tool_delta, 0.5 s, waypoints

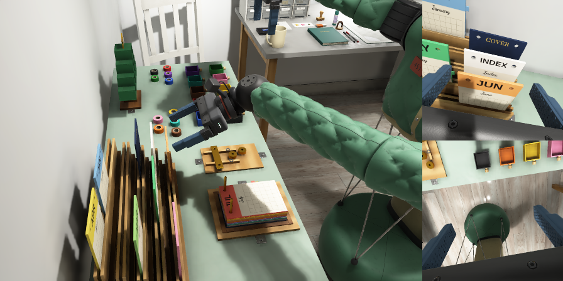R 160 370 1026, 0 100 0, -24 0 97, 110. L -80 515 686, -89 43 -15, -16 0 99, 110. Camera 684, 1 62 78, 100 -1 0

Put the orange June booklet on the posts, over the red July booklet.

R500500500500500500500 L480500529
